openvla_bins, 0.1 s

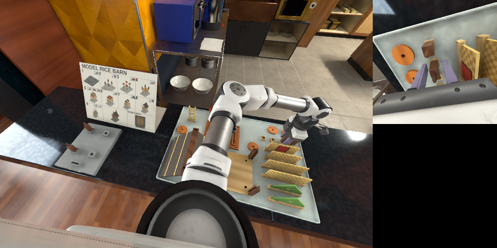R 483 78 716, -1 61 79, -26 77 -59, 36. Base. Head 8 52. Camera 650, 0 -61 -79

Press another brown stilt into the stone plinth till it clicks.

128 128 128 128 128 128 0 128 128 128 128 128
